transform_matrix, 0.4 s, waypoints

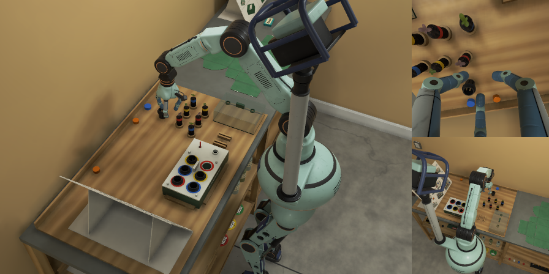R 538 16 986, 1 1 -100, 66 75 1, 49, tips 0 -32 147, 28 16 147, -28 16 147. Base. Camera -213 1238 2313, 29 -63 -72, -90 -44 2
matrix: -0.748 0.663 0.006 0.538 0.663 0.748 0.008 0.016 0.000 0.010 -1.000 0.986; gripper: 0.049; thumb: 0.000 -0.032 0.147; index: 0.028 0.016 0.147; middle: -0.028 0.016 0.147
base: 0.000 0.000 0.000

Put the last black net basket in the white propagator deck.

matrix: -0.748 0.664 0.007 0.596 0.664 0.748 0.001 -0.031 -0.005 0.005 -1.000 0.966; gripper: 0.051; thumb: 0.000 -0.034 0.147; index: 0.028 0.017 0.147; middle: -0.029 0.017 0.147
